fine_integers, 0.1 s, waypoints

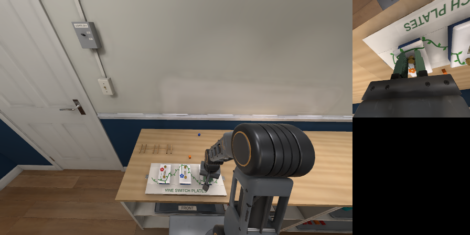R 351 -5 71, 0 0 -100, 23 97 0, 20. Base. Camera 27 167 730, 80 0 -60, 1 -100 0
35091,-476,7129,-3676,-31179,3,1956,0,0,0

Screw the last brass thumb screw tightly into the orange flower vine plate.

35094,-477,7273,-3787,-31182,-3,0,-1,1,1
